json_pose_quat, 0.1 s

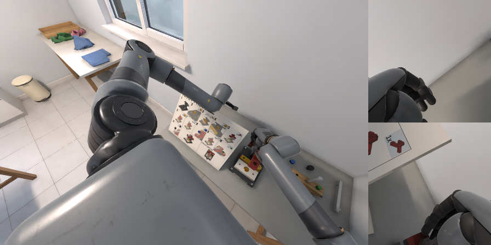R 583 40 927, 13 -4 -99, 70 71 6, 5, tips 18 36 122, 24 58 123, 6 57 122, -13 41 60. L 576 321 976, -7 18 -98, -94 -34 0, 35, tips 16 -21 124, 26 -72 125, 6 -73 125, -13 -40 67. Base. Head 50 55. Camera 96 55 1535, 37 44 -82, 77 -64 0
{"right": {"position": [0.583, 0.040, 0.927], "rotation": [0.069, 0.379, 0.923, 0.005], "gripper": 0.005, "thumb": [0.018, 0.036, 0.122], "index": [0.024, 0.058, 0.123], "middle": [0.006, 0.057, 0.122], "ring": [-0.013, 0.041, 0.060]}, "left": {"position": [0.576, 0.321, 0.976], "rotation": [0.053, -0.815, 0.571, 0.080], "gripper": 0.035, "thumb": [0.016, -0.021, 0.124], "index": [0.026, -0.072, 0.125], "middle": [0.006, -0.073, 0.125], "ring": [-0.013, -0.040, 0.067]}, "base": [0.000, 0.000, 0.000], "head": [0.877, 0.959]}

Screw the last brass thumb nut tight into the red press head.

{"right": {"position": [0.584, 0.040, 0.928], "rotation": [0.077, 0.448, 0.890, -0.026], "gripper": 0.020, "thumb": [0.017, 0.028, 0.123], "index": [0.025, 0.064, 0.124], "middle": [0.006, 0.064, 0.124], "ring": [-0.013, 0.041, 0.066]}, "left": {"gripper": 0.034, "thumb": [0.017, -0.022, 0.124]}, "base": [0.000, 0.000, 0.001]}
